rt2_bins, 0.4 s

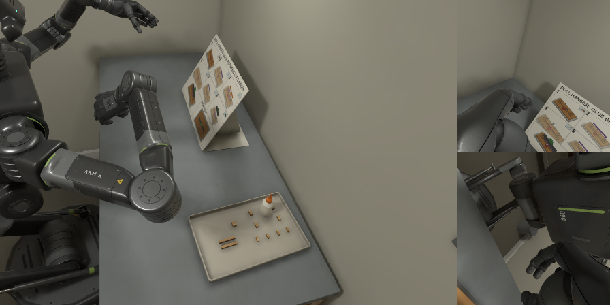R 302 -68 197, 27 59 -76, -96 22 -17, 26, tips 15 26 125, 24 67 126, 7 67 125, -10 40 66, -21 39 60. L 541 228 330, 46 -65 -61, -78 -63 7, 96, tips 15 12 123, 21 -106 124, 4 -106 125, -13 -107 122, -28 -104 102. Base. Camera 150 -847 818, 44 55 -71, 84 -54 9

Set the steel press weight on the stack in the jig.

0 124 126 130 129 125 127 187 128 128 128 128 128 128 128 128 128 128 128 128 128 128 128 129 128 128 128 128 128 0 128 128 128 128 128 128 128 128 128 128 128 128 128 128 128 128 128 128
